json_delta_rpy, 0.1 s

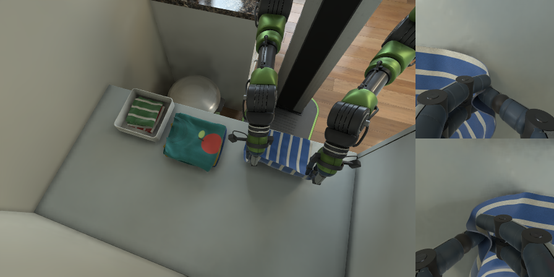R 595 -82 99, 12 5 -99, -92 -38 -13, 0, tips 0 -7 143, 12 0 144, -12 0 145. L 572 119 103, 14 3 -99, 97 19 14, 0, tips 0 2 144, 12 -2 147, -12 -3 147. Base. Camera 847 -91 831, -32 -20 -93, -43 90 -5

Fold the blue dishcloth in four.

{"right": {"position": {"x": 1.2, "y": 0.6, "z": -0.7}}, "left": {"position": {"x": 1.1, "y": -0.4, "z": -1.5}}}
